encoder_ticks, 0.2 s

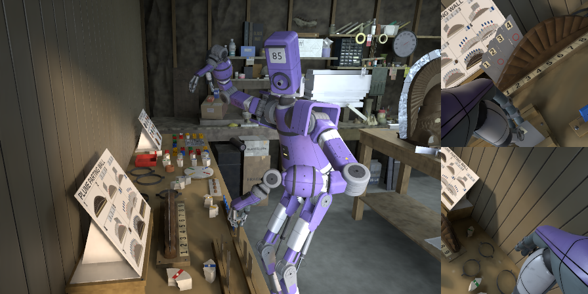R joints 130 80 -48 110 -84 114 -149, 333 -371 543, 1 0 -100, 100 0 1, 96, tips 15 -12 123, 21 106 124, 4 106 125, -13 107 122. L joints 27 63 -23 120 44 -52 25, 447 265 108, 7 -2 -100, -95 29 -7, 5, tips 15 -38 125, 24 -57 126, 6 -57 125, -10 -40 66. Torso joints 481. Base. Camera 986 1230 737, -41 -87 -28, -90 43 1
3525,2956,1498,3304,1097,3348,354,96,15,-12,123,21,106,124,4,106,125,-13,107,122,2350,2769,1785,3409,2546,1453,2331,5,15,-38,125,24,-57,126,6,-57,125,-10,-40,66,481,0,0,2048

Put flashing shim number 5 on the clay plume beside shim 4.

3525,2956,1498,3304,1097,3348,354,96,15,-12,123,21,106,124,4,106,125,-13,107,122,2342,2758,1778,3396,2532,1467,2326,0,15,-44,125,24,-50,126,6,-52,125,-10,-40,65,481,0,0,2048
